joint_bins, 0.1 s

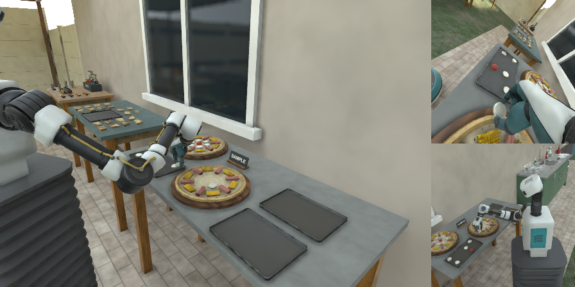R joints 21 46 97 75 -89 -45, 468 -378 83, 0 0 -100, 56 83 0, 18, tips 15 24 124, 15 70 125, 7 43 68, -10 41 61, -21 40 55. Torso joints 396. Base. Camera -453 -925 585, 87 35 -36, 37 -93 0

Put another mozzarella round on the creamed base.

135 132 110 133 124 111 9 128 128 128 128 128 128 128 128 128 128 128 128 128 128 128 128 128 128 128
